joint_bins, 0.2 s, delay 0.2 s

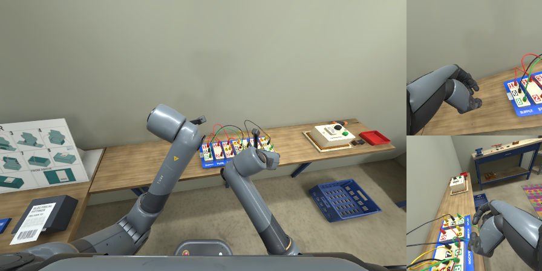R joints -7 12 -31 126 -43 -104 138, 464 -252 139, 72 -5 -70, -22 -96 -17, 8, tips 17 29 108, 25 63 109, 6 44 75, -13 40 67. L joints 17 2 -32 128 -19 -115 54, 476 87 215, 5 -14 -99, -91 -41 2, 17, tips 17 -30 124, 25 -64 125, 6 -64 125, -13 -40 66. Torso joints 720. Base. Head 0 48. Camera 129 -1 623, 67 0 -74, 0 -100 0

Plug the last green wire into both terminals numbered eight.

121 136 142 140 149 140 110 21 128 128 128 128 128 128 128 128 128 128 128 128 128 128 128 128 128 128 128 47 128 128 128 128 128 128 128 128 128 128 128 128 128 128 128 128 128 128
